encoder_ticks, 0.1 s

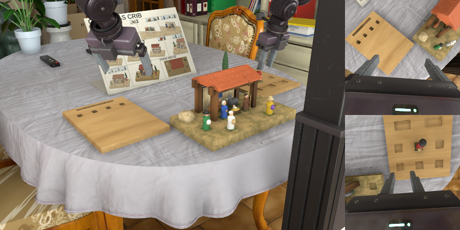R joints -9 58 -41 110 -28 -47 87, 317 -256 882, 26 0 -97, -1 -100 0, 35. L joints 57 100 -114 121 -14 4 40, 278 316 991, 30 -44 -85, -83 -56 0, 110. Torso joints 944. Base. Camera -487 718 1252, 74 -52 -42, -58 -81 -2
1946,2710,1579,3300,1731,1510,3040,35,2693,3189,755,3428,1886,2092,2507,110,944,0,0,2048

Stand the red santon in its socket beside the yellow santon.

1997,2693,1617,3219,1657,1565,3036,35,2692,3189,755,3428,1886,2092,2507,110,944,0,0,2048
